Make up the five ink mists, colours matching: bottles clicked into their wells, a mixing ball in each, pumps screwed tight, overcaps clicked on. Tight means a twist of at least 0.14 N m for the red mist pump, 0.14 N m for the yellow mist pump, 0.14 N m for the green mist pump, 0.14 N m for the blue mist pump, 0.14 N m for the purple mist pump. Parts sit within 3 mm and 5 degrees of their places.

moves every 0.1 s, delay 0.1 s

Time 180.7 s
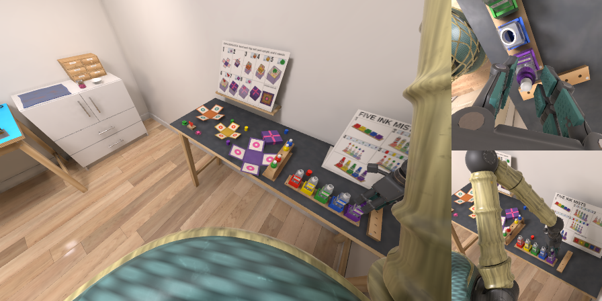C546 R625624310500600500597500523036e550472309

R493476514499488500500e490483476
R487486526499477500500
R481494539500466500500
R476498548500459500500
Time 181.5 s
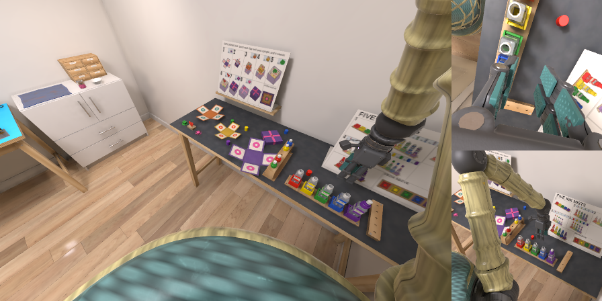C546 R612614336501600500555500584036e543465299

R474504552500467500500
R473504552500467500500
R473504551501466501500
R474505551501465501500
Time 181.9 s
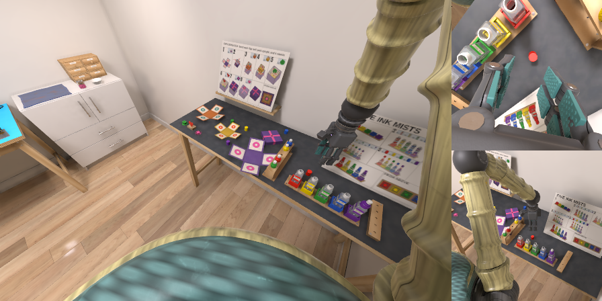C546 R601616358501600499507501600046e543468303

R475505551501463501500e511511515
R475505550501461500500e512512516
R476505545501462500500
R480504539501465500500
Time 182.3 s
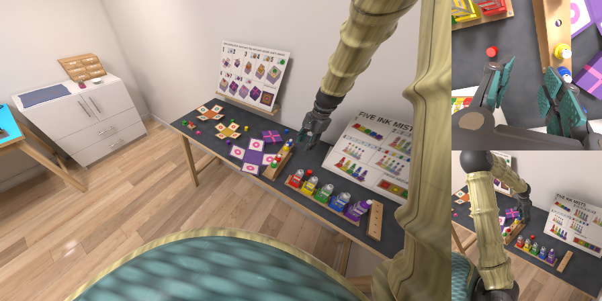C546 R590618380500600499454501589046e547472309

R487503527501474501500
R492502516501485501500
R496501507501493500500
hold
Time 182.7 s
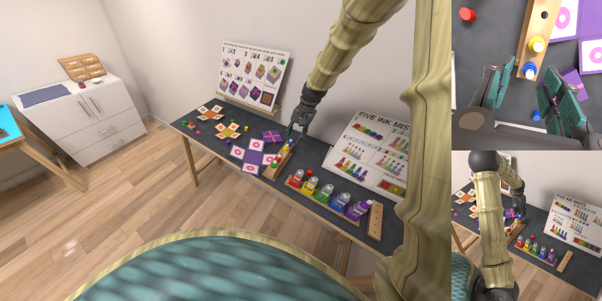C546 R583619392500600500424500564046e553476313

R500500500
hold
hold
hold
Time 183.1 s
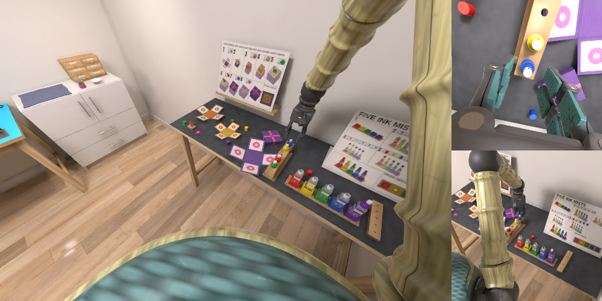C546 R583619393500600500422500563046e553476314

R499506500500500500489
R499513500
R499521500
R499524500
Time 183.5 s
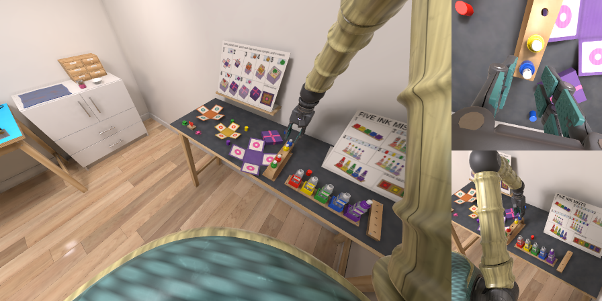C546 R583622393500600500422500563035e554477315

R499520500
R500513500
R500505500
hold
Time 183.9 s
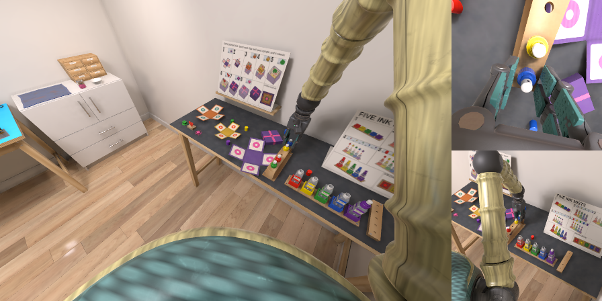C546 R583630393500600500422500563035e555481319

hold
R500500500500500500465
hold
hold
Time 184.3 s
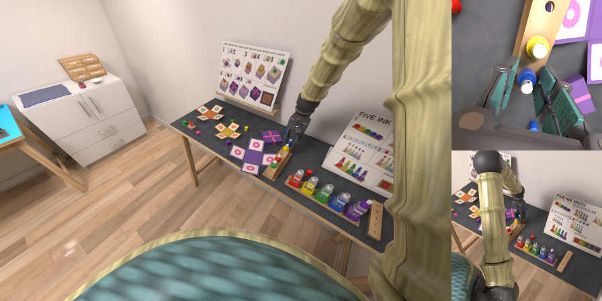C546 R583631393500600500422500563025e555481320

hold
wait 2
R499493500
R499485500
R500473499
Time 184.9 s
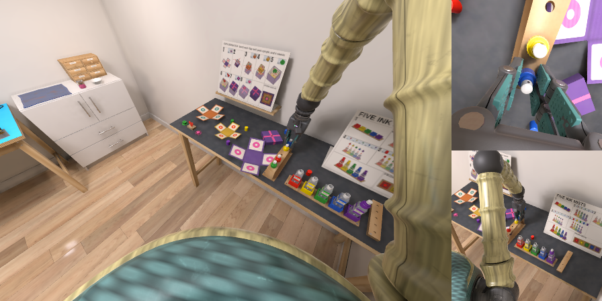C546 R583630393500600500422500563022e555481319

R500464499
R500461500
R500465498499499500500
R503474491499490500500
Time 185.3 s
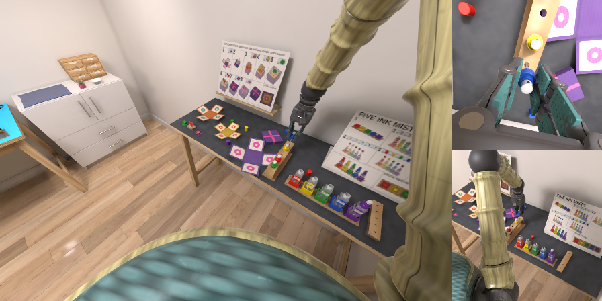C546 R583616393500600501422500563022e553474312

R508482481500479500500
R514488468500466500500
R518491457499455500500
R520495452499452500500
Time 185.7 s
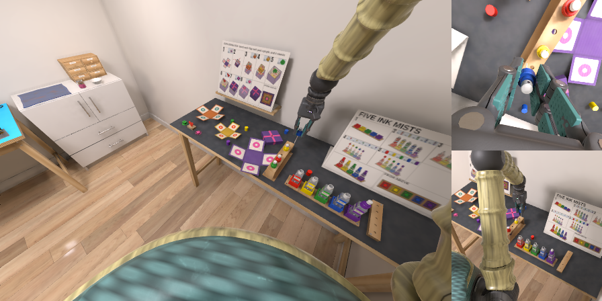C546 R586607385500600500407500537022e561466302

R521496450500455500500
R520498450500458500500
R520498449499459499500
R521499449499460499500
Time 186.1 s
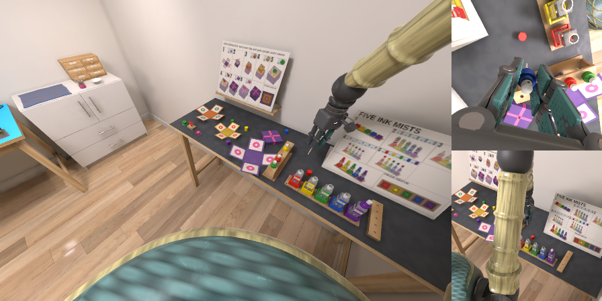C546 R595606364499600501404500470022e583459283

R521499449499460499500
R521500449499459499500e542499452
R520500450499458499500e542502450
R519501453499457499500
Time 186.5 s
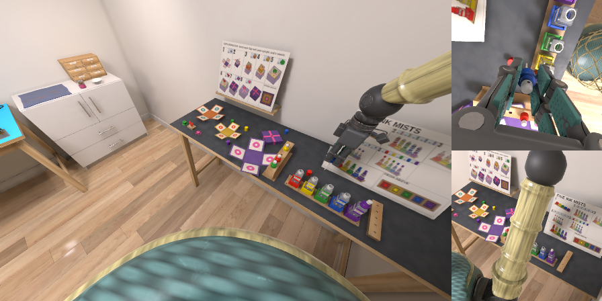C546 R604605343500600501439500421022e603457263

R518501457499458499500e539509452
R514501467499466499500e501496476
R509501478499476499500e460481503
R504499485499481499500e445478516
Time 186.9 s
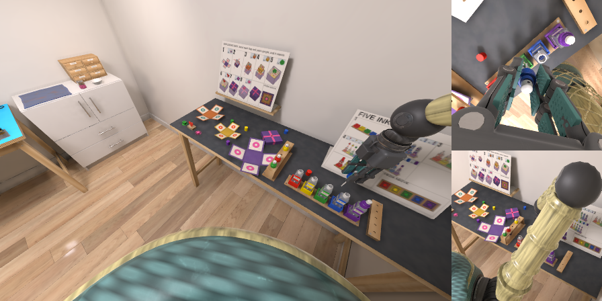C546 R610606325499600501494501400022e614458245

R502498489499485499500e457485513
R503498490499489499500e473492508
R505501493e487497504
R503502498e496499501
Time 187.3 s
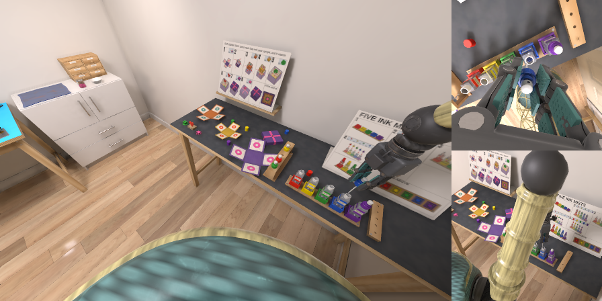C546 R614605319501600500517500401022e598451249

R499500500500500500500e499500501
R498499500e499499501
Re496499503
hold
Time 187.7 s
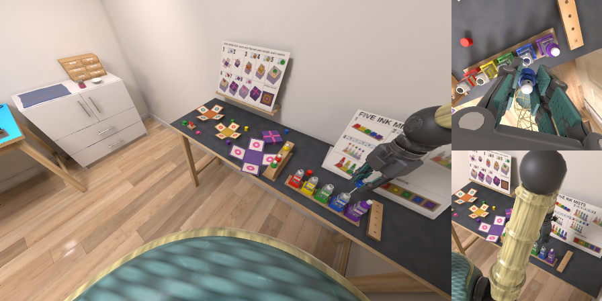C546 R614606319500600500518500402022e597451250

hold
R499502501500495500500
R500506501500489500500
R501517501500484500500
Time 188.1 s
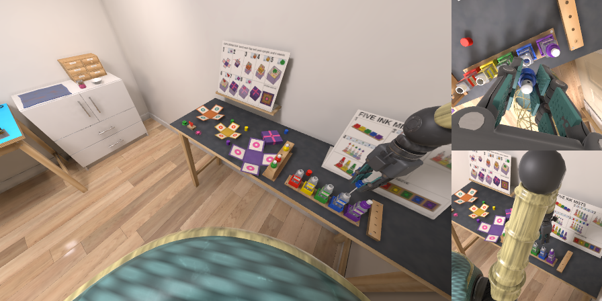C546 R614606319500600500520500402022e597451250

R501527501500481500500
R500530501500480500500
R499527500501481500500
R499518500501484500500
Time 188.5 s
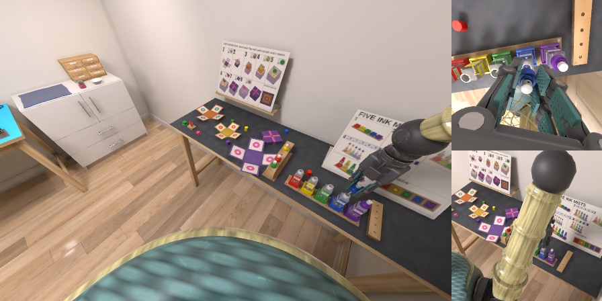C546 R614616319500600499545499411022e605456256

R499508500501489499500
R499502500500494499500
R499500500
hold
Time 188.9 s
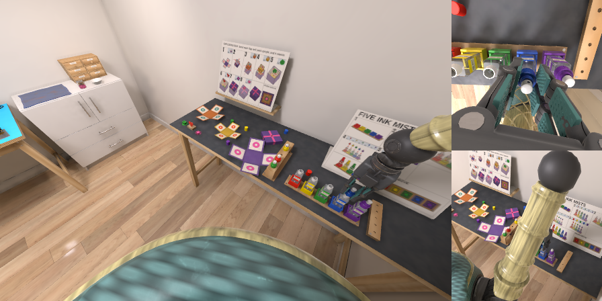C546 R614621319500600500560500420022e609459260

hold
hold
R500502500
R500504499
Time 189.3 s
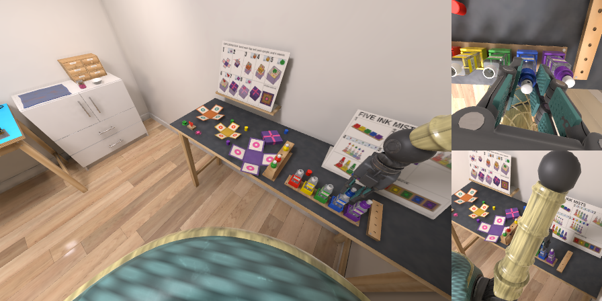C546 R614621319500600500560500420022e609459260

R500506500
R499507500
R499507500
R500506500500504500500
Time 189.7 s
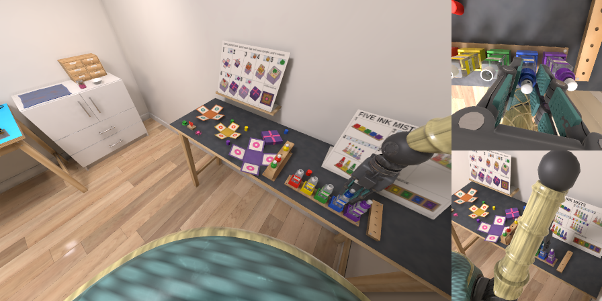C546 R614624319500600500560500420022e609460263

R500503500500522500500
R500503500501542500500
R499503500500552500500
R500503500500554500500
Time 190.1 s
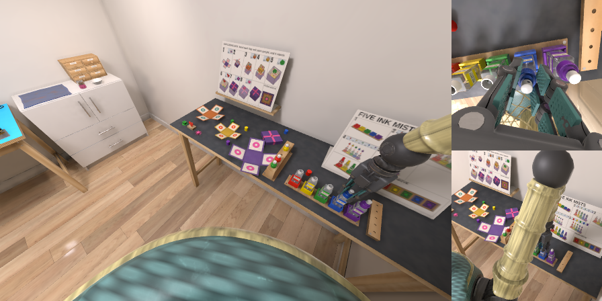C546 R614625319500600500533500406023e604459267

R500503500501555501500e471498522
R500503500501555501500
R500503500500554500500
R499503500500554500500
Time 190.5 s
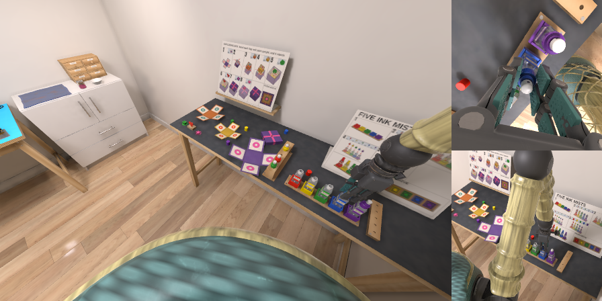C546 R614625319500600500455500411023e592457275

R500503500500555500500
R500503500500555500500
R500503500500554500500e471506522
R500503500500554500500
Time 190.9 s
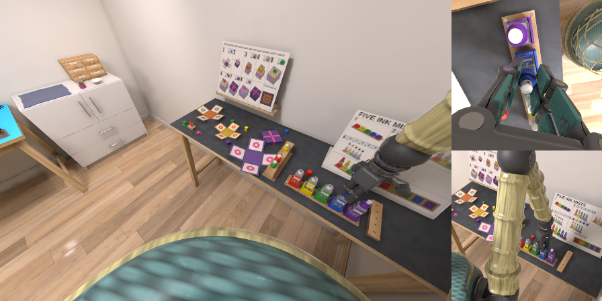C546 R614625319500600500405500470023e580458283

R500503500500555500500
R500503500500555501500e468510524
R500503500500554501500
R499504500500554500500
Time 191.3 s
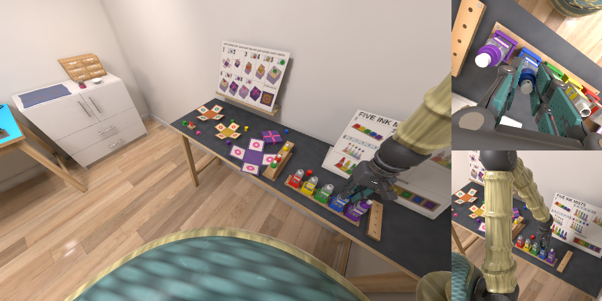C546 R614625319500600500412500548022e566460292

R499504499500555500500
R499504499500554500500e462521529
R500504500500551501500e471519525
R500504500500549501500e485511514
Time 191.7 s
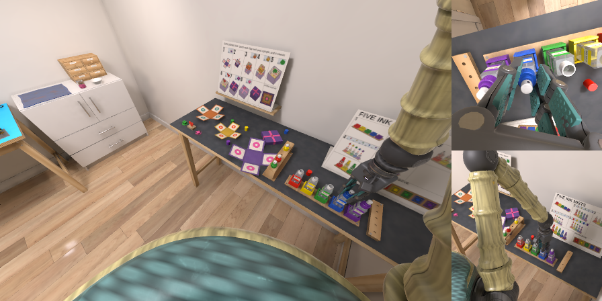C546 R614625319500600500472500596023e550467302

R500504500500548500500e497504505
R500503499500548500500e503500501
R500503500500544500500e507498499
R500503500500536500500e509497497
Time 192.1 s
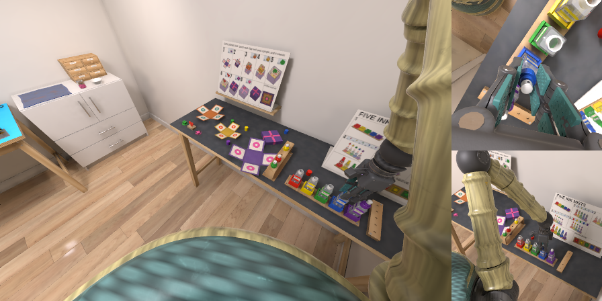C546 R614625319500600500542500591023e545469306

R500503500501525500500e509497497
R500503499501512500500
hold
hold
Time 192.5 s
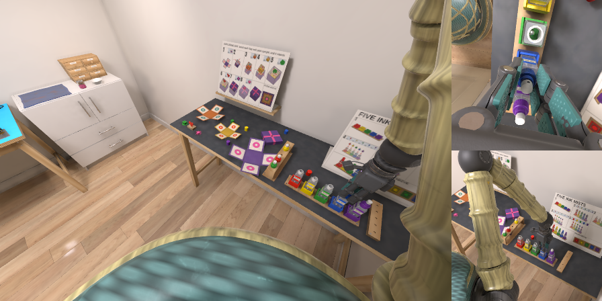C546 R614625319500600500572500569022e547469305

R500503500500500500511
hold
hold
hold
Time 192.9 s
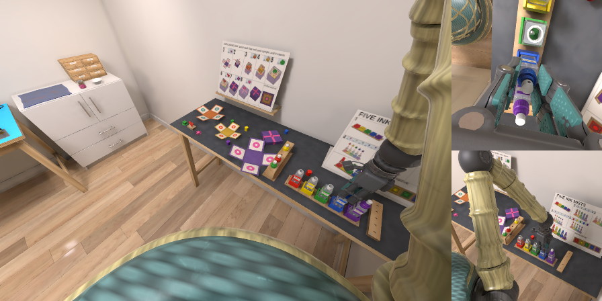C546 R614626319500600500572500569033e547469305

R499499500500490500500
R499499500500468500500
R500499500500451500500
R501499499500445500500
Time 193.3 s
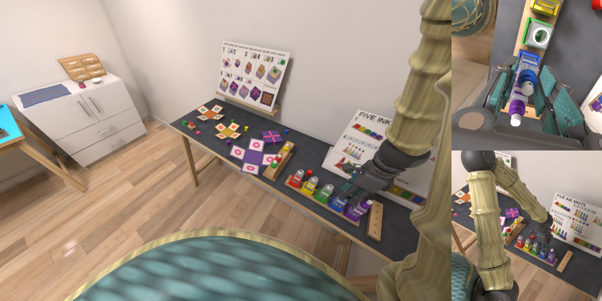C546 R614626319500600500556500583034e552466302

R500498500500445500500
R499498501500445500500
R499499500500445499500
R500500500500444499500
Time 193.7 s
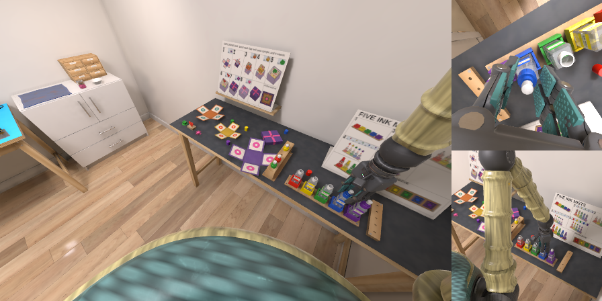C546 R614625319500600500478500597034e569460291

R500499500500444500500
R500499500500445500500
R500500500500445500500
R499500500500445500500
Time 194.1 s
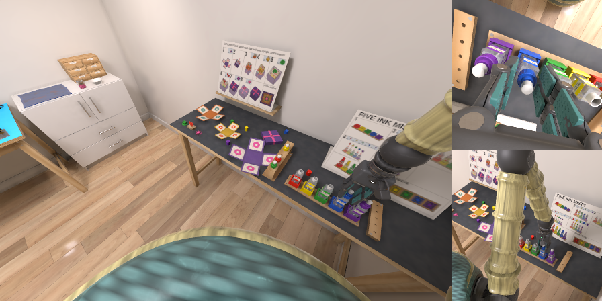C546 R614625319500600500413500549034e582457281

R499500500500445500500
R499500500500445499500
R500500500500445499500
R500500500500445500500
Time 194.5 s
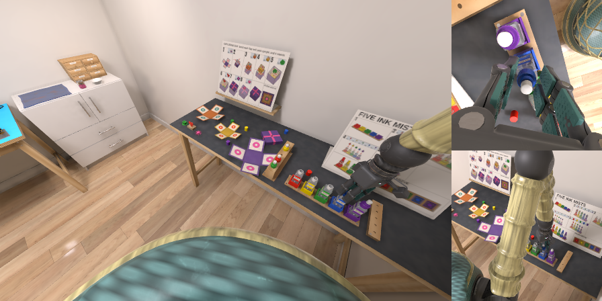C546 R614625319500600500405500469034e595458274

R500500500500445500500
R500500500500445499500e530507481
R499500500500445499500
R499499500500445500500
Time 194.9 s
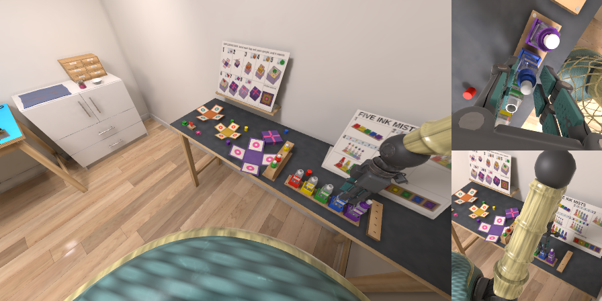C546 R614625319500600500459500409034e608460265

R500499500500450500500
R501500500500461500500
R499500500500476499500
R498500501500489499500
